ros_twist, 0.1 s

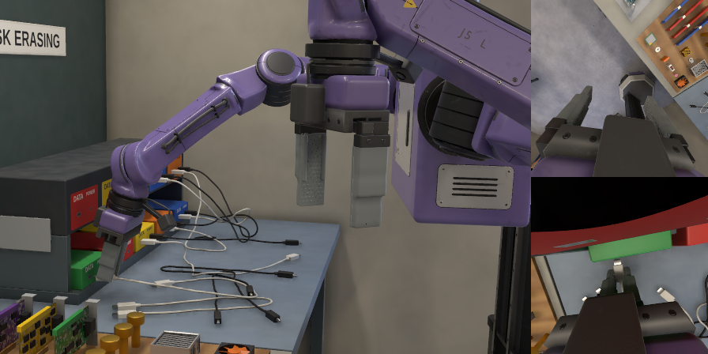R 646 -31 910, 27 -4 -96, -12 -99 0, 16. L 256 523 1161, 0 0 -100, 48 -88 0, 94. Base. Camera 281 1201 1292, 7 -99 -16, -100 -7 2

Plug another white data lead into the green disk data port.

right_twist: {linear: {x: 0.025, y: -0.005, z: 0.000}, angular: {x: 0.00, y: -0.02, z: 0.02}}
right_gripper: {position: 0.000}
left_twist: {linear: {x: 0.000, y: 0.000, z: 0.000}, angular: {x: 0.00, y: 0.00, z: 0.00}}
left_gripper: {position: 0.094}
cmd_vel: {linear: {x: 0.000, y: 0.000}, angular: {z: 0.00}}
